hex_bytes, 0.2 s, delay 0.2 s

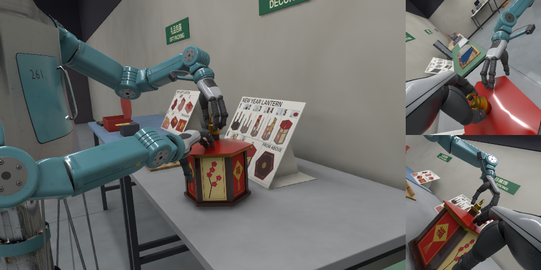R -25 237 855, 31 78 55, 45 -63 64, 96, tips 15 -12 123, 21 101 125, 4 106 126. L 19 156 952, 0 100 1, -48 -1 88, 35, tips 16 -22 125, 21 -71 125, 4 -72 125. Base. Camera 385, -1 19 98, 100 7 0

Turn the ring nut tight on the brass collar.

8008008008008008001A98008008008008008008008008008037F77FE80D80A305A638017E880080081480080080D800800800800
